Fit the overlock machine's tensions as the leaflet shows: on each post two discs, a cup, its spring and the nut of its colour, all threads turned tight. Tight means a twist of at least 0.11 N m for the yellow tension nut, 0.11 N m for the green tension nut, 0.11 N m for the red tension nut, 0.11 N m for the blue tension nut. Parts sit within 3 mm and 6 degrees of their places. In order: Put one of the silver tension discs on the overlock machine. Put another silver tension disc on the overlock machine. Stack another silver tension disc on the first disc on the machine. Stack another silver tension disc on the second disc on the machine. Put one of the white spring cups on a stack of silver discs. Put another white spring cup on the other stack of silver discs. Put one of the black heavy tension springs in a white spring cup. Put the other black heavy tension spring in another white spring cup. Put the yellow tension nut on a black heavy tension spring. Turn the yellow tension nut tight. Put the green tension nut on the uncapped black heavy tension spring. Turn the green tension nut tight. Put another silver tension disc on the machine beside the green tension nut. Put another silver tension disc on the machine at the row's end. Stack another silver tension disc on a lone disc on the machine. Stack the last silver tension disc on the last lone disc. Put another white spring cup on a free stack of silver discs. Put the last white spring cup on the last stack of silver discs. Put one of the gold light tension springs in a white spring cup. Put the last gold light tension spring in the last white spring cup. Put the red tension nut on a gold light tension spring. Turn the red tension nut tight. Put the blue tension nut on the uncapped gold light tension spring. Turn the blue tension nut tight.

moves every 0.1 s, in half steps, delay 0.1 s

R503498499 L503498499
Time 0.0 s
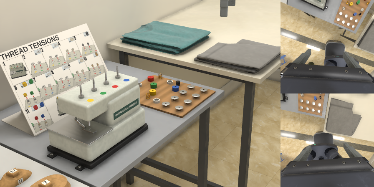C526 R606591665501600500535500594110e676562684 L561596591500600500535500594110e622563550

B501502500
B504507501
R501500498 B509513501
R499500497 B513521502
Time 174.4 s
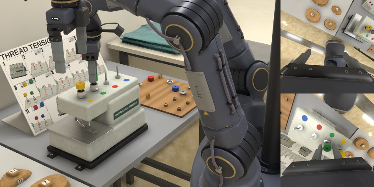C526 R459643579500600500503500400033e535568569 L458596496500600500528500596110e522563459

R501498503500424500500
R502498501500400500500
R502498501500390500500
R502498501502390501500
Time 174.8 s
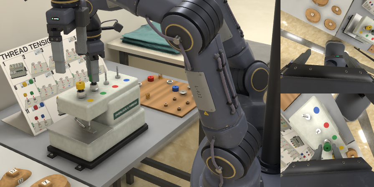C526 R459643579500600500558500418033e535567574 L458596496500600500528500596110e522563459

R502498501502390501500
R503500499500390500500
R503500499500390500500
R502498501500390500500
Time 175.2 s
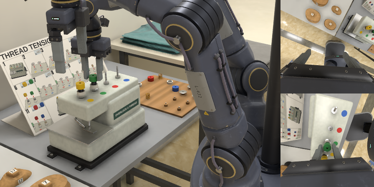C526 R459643579500600500600500496033e536568580 L458596496500600500528500596110e522563459

R502498501500390500500
R502498501500390500500
R502498501500390500500
R503498499500388500500
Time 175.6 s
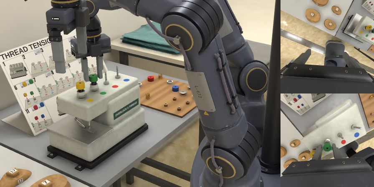C526 R459643579500600500573500569033e535568586 L458596496500600500528500596110e522563459

R503500499500388500500
R504500501500388500500
R504498501502388501500
R502498501502388501500
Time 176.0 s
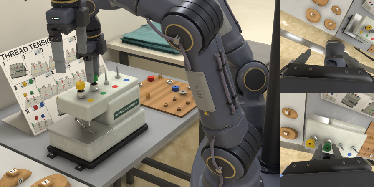C526 R459643579500600500500500600033e535570590 L458596496500600500528500596110e522563459

R503498499500388500500
R502500501500390500500
R502500501500390500500
R502500501500388500500
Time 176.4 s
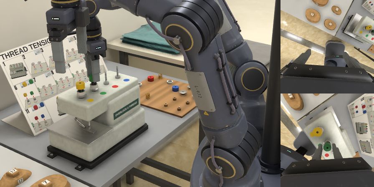C526 R459643579500600500435500576033e535571595 L458596496500600500528500596110e522563459

R502498501502390501500
R502498501502390501500
R503498499500390500500
R502500501500388500500
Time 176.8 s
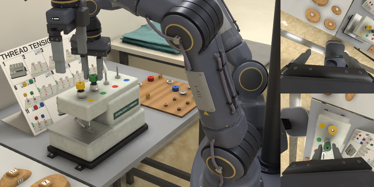C526 R459643579500600500400500505033e534573599 L458596496500600500528500596110e522563459

R502500501500390500500
R503498499500388500500
R501498498500388500500
R500498500502406501500
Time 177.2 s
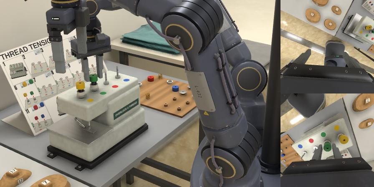C526 R459643579500600500434500425033e533575603 L458596496500600500528500596110e522563459

R502500501500446500500
hold
hold
R503498499499502502485
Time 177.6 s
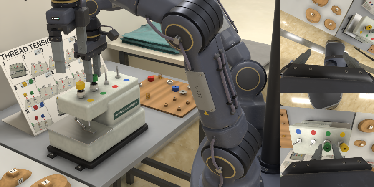C526 R459643579500600500454500411033e532576604 L458596497500600500528500596110e522563459

hold
hold
hold
R502498501500516500500
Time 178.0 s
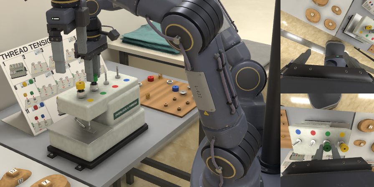C526 R459643579500600500453500411026e533576604 L458596496500600500528500596110e522563459

R502498501500560500500
R502498501500596500490
R502498501500610500500
R502498501500614500500
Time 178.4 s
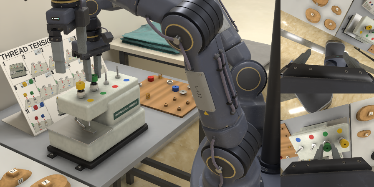C526 R459643579500600500418500442026e533574601 L458596496500600500528500596110e522563459

R502498501500616500500
R502498501500612500500
R504498501500616500500
R504498501498614499500
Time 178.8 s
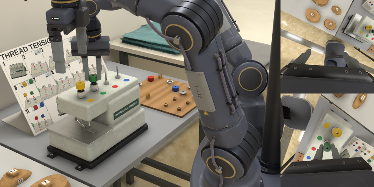C526 R458643579500600500405500532026e534572597 L458596496500600500528500596110e522563459

R504498501498614499500
R504498501500614500500
R504498501500614500500
R504498500500616500500
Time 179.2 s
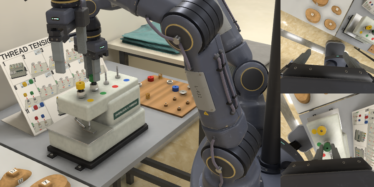C526 R458643579500600500460500592026e535570593 L458596496500600500528500596110e522563459

R504498500500612500500
R504498500498614499500
R504498500498614499500
R504498500498612499500
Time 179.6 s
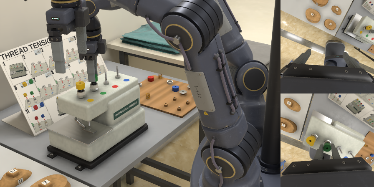C526 R458643579500600500531500595026e535569588 L458596496500600500528500596110e522563459

R504498500498612499500
R504500500498614499500
R503500499498614499500
R503500499498614499500
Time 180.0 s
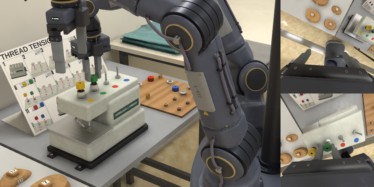C526 R458643580500600500591500542026e535568583 L458596496500600500528500596110e522563459

R503500499499614502500
R503500499500614500500
R503500499500612500500
R503500499500612500500
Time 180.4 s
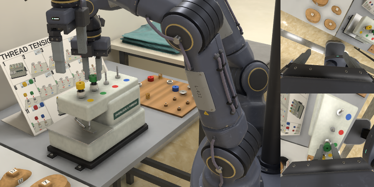C526 R459643580500600500592500461026e535567577 L458596496500600500528500596110e522563460

R503500499500614500500
R503500499500616500500
R503500499500614500500
R502500501500594500500e494504459
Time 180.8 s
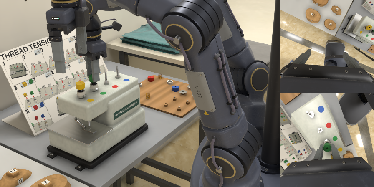C526 R459643579500600500535500406026e535568571 L458596496500600500528500596110e522563460

R502500501500556500500
hold
hold
R502498501500500500510
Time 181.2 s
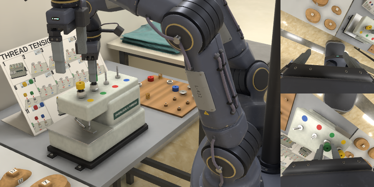C526 R459643579500600500500500400026e535568567 L458596496500600500528500596110e522563459

R502498501500500500508
hold
hold
hold
hold
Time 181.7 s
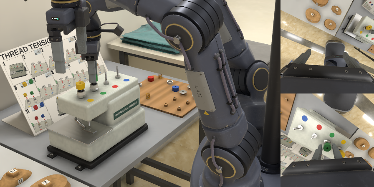C526 R459643579500600500500500400034e535568567 L458596496500600500528500596110e522563459

R502500501500498500500
R502500501500486500500
R502500501499470502500
R502498501499440502500
R502498501500410500500
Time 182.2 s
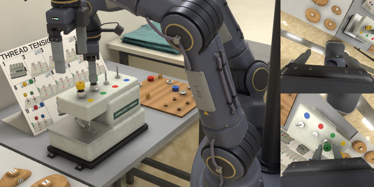C526 R459643579500600500532500405034e535568569 L458596496500600500528500596110e522563459

R503498499502394501500
R503498499500390500500
R502498501500390500500
R501498503500388500500
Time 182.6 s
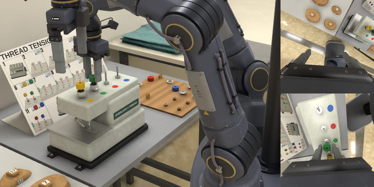C526 R458643579500600500590500456034e535567576 L458596496500600500528500596110e522563459

R504498501500386500500
R504500500500388500500
R503500499500390500500
R502498501500390500500
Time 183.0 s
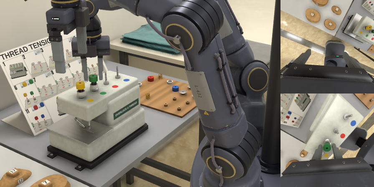C526 R459643579500600500597500525034e536568582 L458596496500600500528500596110e522563459

R502498501500388500500
R502498501500388500500
R503500499500386500500
R503498499500388500500
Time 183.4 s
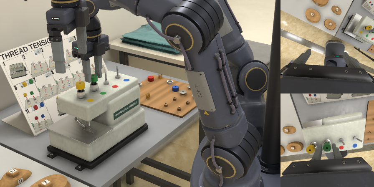C526 R459643579501600500539500592034e535569587 L458596496500600500528500596110e522563459

R502498501502388501500
R502498501502390501500
R502500501500390500500
R502500501500388500500
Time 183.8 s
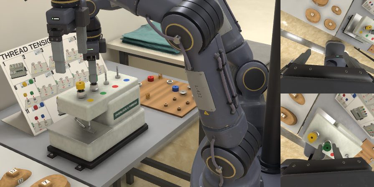C526 R459643579501600500461500592034e535570591 L458596496500600500528500596110e522563459

R502498501500386500500
R503498499500388500500
R503498499500388500500
R502500501500388500500
